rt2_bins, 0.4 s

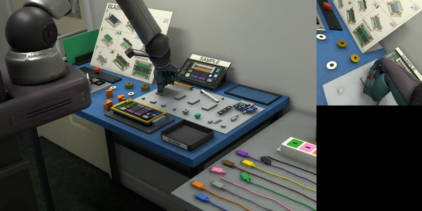R 568 186 7, -3 2 -100, 78 62 -1, 6, tips 18 32 107, 18 62 108, 7 44 74, -10 40 66, -21 39 60. Base. Camera -308 -952 617, 54 73 -42, 78 -63 -8

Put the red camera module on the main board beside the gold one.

0 128 128 128 128 128 128 255 127 132 128 128 122 128 128 128 128 128 128 128 128 128 128 128 128 128
